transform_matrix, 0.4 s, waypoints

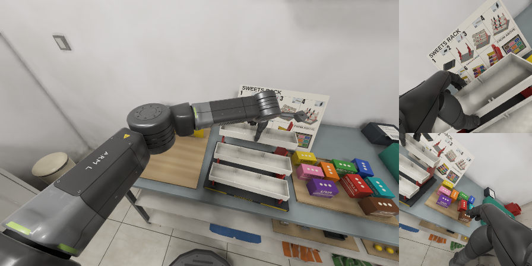R 167 -479 291, 0 0 -100, 95 -30 0, 96, tips 15 -12 123, 21 106 124, 4 106 125, -13 107 122, -28 104 102. L 555 -191 201, 6 -3 -100, -97 25 -7, 65, tips 18 -4 124, 21 -84 126, 4 -83 126, -10 -40 66, -21 -39 60. Base. Camera 86 4 611, 73 7 -68, 9 -100 -1
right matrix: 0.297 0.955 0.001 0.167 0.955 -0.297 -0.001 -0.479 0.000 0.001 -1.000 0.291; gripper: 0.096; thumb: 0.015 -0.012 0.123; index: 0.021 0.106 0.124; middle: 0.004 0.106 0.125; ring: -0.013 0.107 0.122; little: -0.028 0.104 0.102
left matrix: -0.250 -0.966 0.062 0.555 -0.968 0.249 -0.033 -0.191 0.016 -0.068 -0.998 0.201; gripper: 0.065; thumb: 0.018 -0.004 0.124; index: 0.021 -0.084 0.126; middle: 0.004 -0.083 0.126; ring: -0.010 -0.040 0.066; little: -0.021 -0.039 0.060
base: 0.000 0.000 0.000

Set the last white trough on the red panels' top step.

right matrix: 0.297 0.955 0.002 0.167 0.955 -0.297 -0.001 -0.479 0.000 0.002 -1.000 0.291
left matrix: -0.249 -0.966 0.064 0.558 -0.968 0.248 -0.033 -0.190 0.016 -0.071 -0.997 0.198; gripper: 0.050; thumb: 0.018 -0.021 0.124; index: 0.021 -0.077 0.126; middle: 0.004 -0.072 0.124
